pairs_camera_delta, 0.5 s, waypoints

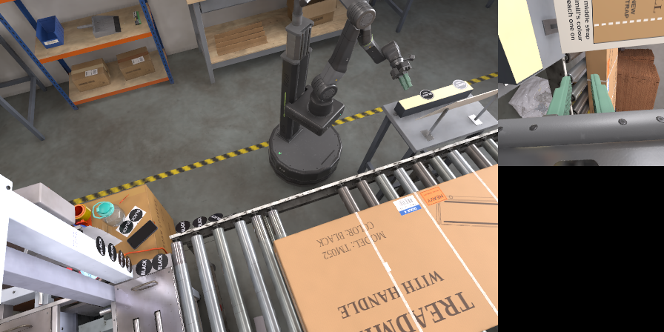R 846 -425 1611, 32 93 -16, 5 -18 -98, 25. Base. Camera 2158, -6 -51 -86

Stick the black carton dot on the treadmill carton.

position x=+92 y=-139 z=+92 rotation rx=-14.6 ry=+4.6 rz=-1.4
